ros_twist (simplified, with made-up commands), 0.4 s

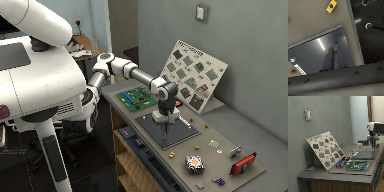R 594 -74 66, 0 1 -100, -99 13 1, 10. Base. Camera 84 -765 827, 42 72 -55, 86 -50 0

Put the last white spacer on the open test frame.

twist: {linear: {x: -0.001, y: -0.005, z: -0.005}, angular: {x: 0.00, y: 0.00, z: 0.00}}
gripper: {position: 0.007}
cmd_vel: {linear: {x: 0.000, y: 0.000}, angular: {z: 0.000}}
